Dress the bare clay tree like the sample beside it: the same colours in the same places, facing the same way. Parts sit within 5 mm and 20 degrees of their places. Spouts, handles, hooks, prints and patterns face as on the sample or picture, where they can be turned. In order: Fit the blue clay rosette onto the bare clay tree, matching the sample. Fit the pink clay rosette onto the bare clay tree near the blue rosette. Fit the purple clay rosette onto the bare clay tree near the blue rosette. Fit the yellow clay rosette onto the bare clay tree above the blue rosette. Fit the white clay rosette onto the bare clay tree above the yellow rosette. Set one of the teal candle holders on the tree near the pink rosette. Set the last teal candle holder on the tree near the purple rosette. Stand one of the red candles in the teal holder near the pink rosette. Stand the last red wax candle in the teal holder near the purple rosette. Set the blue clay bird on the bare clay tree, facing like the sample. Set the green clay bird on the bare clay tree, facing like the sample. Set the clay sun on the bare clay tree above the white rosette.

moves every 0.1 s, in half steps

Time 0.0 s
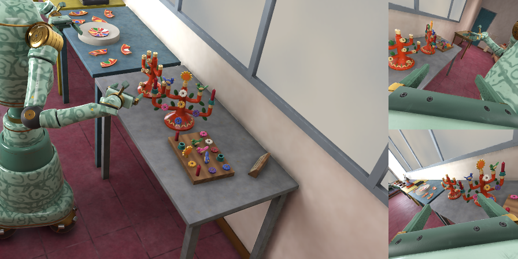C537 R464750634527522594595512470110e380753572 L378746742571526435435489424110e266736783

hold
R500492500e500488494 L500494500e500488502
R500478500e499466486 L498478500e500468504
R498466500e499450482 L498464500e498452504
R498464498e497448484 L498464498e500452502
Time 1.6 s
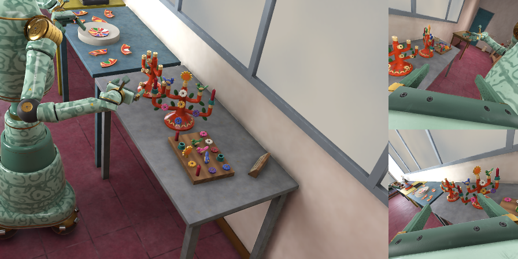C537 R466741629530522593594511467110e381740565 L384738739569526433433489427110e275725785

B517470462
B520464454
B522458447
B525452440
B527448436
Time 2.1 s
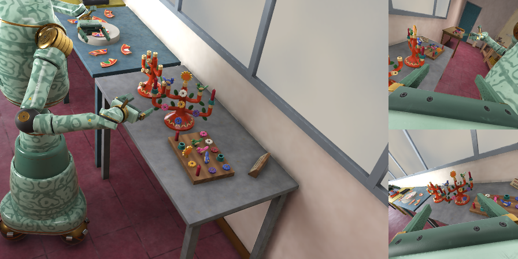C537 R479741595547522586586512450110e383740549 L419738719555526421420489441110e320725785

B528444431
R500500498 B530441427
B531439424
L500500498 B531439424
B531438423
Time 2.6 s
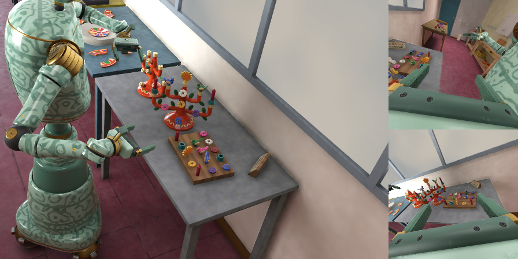C537 R487742542569522569569512428110e381740524 L464738677531526409407488465110e386725768

B531438423
B531439424
B530441427
B528445432
B526449436
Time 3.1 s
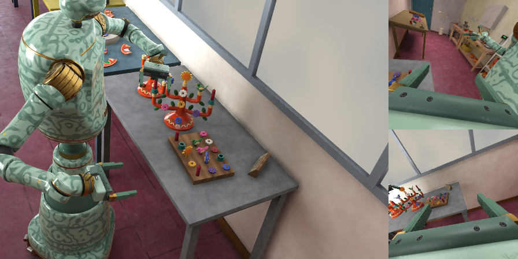C537 R479742487585522547546512412110e372740500 L495738624504526404401488493110e446725733

B524454442
B522459448
B520464455
B516470463
B513477471
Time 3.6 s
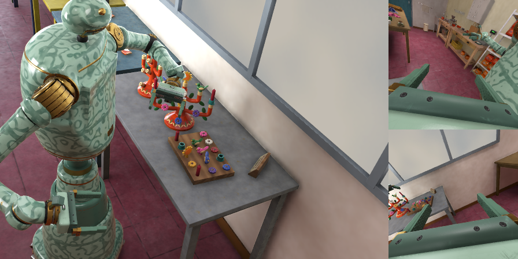C537 R465742453593522530528512405110e362740486 L506738584486526405401488511110e479725701

B509484479
B505491488
hold
hold
hold
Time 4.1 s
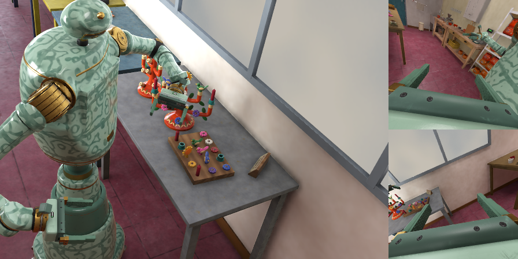C537 R461742447594522526524512404110e360740483 L507738576482526405402489516110e485725693

L500500500500500498500
L504502498500502494500
L506504498500502490500
L508508500499504482500
L512512499499506474500e506502496
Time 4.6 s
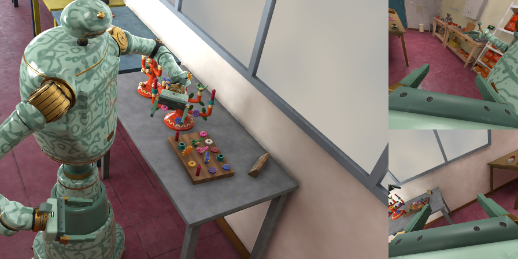C537 R461742447594522526524512404110e360740483 L508739576482527405402497517110e486725693

L518516499498506468500e508500494
L522520499500508462500e508502494
L524522499500512454500e509504490
L526526499499514448500e509506490
L530530499501516444500e509506488
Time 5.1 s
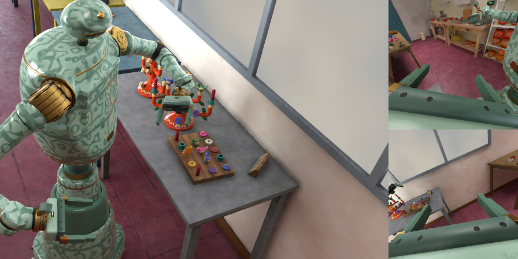C537 R461742447594522526524512404110e360741483 L514745576485533407410535527110e488726690

L534532500501518440500e511506487
L536534500503520434500e511506485
L538538500505524430500e513506483
L540540502504528426500e515504483
L542542502506532424500e515506481
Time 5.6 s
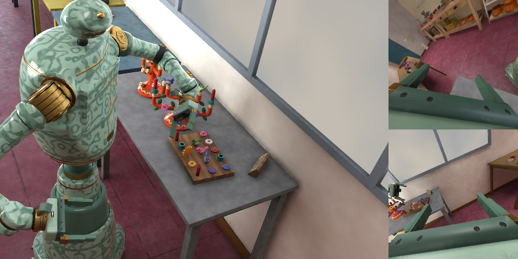C537 R461742447594522526524512404110e360740483 L525755576491545411456579544110e491728686

L544544504510534421500e517506479
L544544506512538419500e517504479
L546546508514544417500e517504479
L548546508516548417500e519502477
L549546510518550419500e519502477
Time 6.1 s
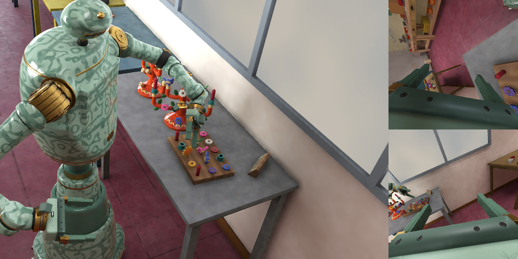C537 R461742447594522526524512404110e360741483 L537768577498560420540574555110e496730680

L551544512520554419500e517502475
L551544514522558421500e517500475
L551542516524560423500e519498475
L549542518528562427500e517500475
L549538520531564430500e517498475
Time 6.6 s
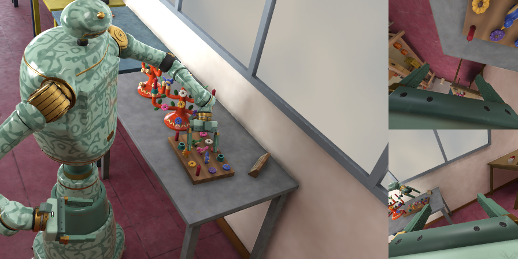C537 R461742447594522526524512404110e360740483 L551780581508575435597510523110e501730673

L549534522531566434500e517496475
L547532524533566438500e517496475
L547528524535566442500
L545524524535566448500
L545520526536566452500
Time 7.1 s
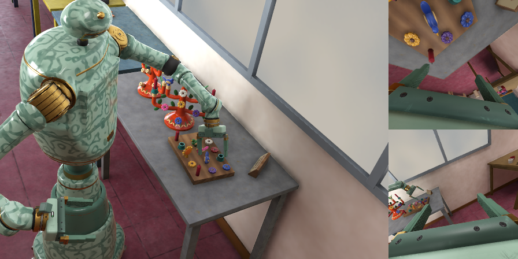C537 R461742447594522526524512404110e360740483 L564789588518587453581460456110e506730666

L541518526536564456500
L539514526536562462500
L537510526536558466500
L535508522535554470500
L533504522533550474500
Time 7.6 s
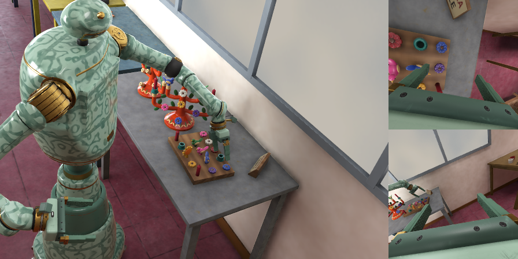C537 R461742447594522526524512404110e360740483 L575793595527592472526465410110e509728660

L529502521531546478500
L527502519529542483500
L523500519527536485500
L519498515523532489500
L517498513520526491500
